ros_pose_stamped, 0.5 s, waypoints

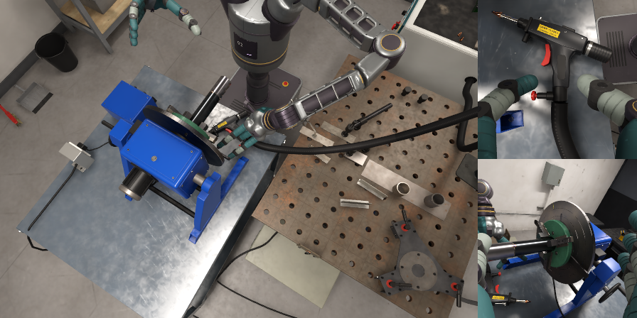R 579 -82 1478, 61 79 -7, 75 -55 36, 202, tips 0 -119 232, 37 116 235, 0 116 235, -37 116 235. L 597 262 1053, 1 -55 -84, -99 8 -7, 60, tips 0 46 232, 37 -162 208, 0 -43 234, -37 -162 208. Camera 1091 591 2332, -25 -20 -95, -53 85 -4
right_pose: {position: {x: 0.5785, y: -0.0823, z: 1.4779}, orientation: {x: -0.587, y: -0.437, z: -0.656, w: 0.184}}
right_gripper: {position: 0.2017}
right_thumb: {thumb_x: 0.0000, thumb_y: -0.1190, thumb_z: 0.2321}
right_index: {index_x: 0.0368, index_y: 0.1163, index_z: 0.2347}
right_middle: {middle_x: 0.0000, middle_y: 0.1164, middle_z: 0.2347}
right_ring: {ring_x: -0.0368, ring_y: 0.1164, ring_z: 0.2347}
left_pose: {position: {x: 0.5969, y: 0.2619, z: 1.0529}, orientation: {x: 0.641, y: -0.713, z: 0.217, w: 0.185}}
left_gripper: {position: 0.0600}
left_thumb: {thumb_x: 0.0000, thumb_y: 0.0457, thumb_z: 0.2319}
left_index: {index_x: 0.0368, index_y: -0.1624, index_z: 0.2083}
left_middle: {middle_x: 0.0000, middle_y: -0.0426, middle_z: 0.2344}
left_ring: {ring_x: -0.0368, ring_y: -0.1624, ring_z: 0.2084}

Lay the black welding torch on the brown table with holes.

right_pose: {position: {x: 0.5786, y: -0.0826, z: 1.4779}, orientation: {x: -0.587, y: -0.437, z: -0.656, w: 0.184}}
left_pose: {position: {x: 0.5961, y: 0.2461, z: 0.9584}, orientation: {x: 0.641, y: -0.713, z: 0.217, w: 0.185}}
left_gripper: {position: 0.0596}
left_thumb: {thumb_x: 0.0000, thumb_y: 0.0450, thumb_z: 0.2319}
left_index: {index_x: 0.0369, index_y: -0.1649, index_z: 0.2063}
left_middle: {middle_x: 0.0000, middle_y: -0.0424, middle_z: 0.2345}
left_ring: {ring_x: -0.0369, ring_y: -0.1649, ring_z: 0.2064}
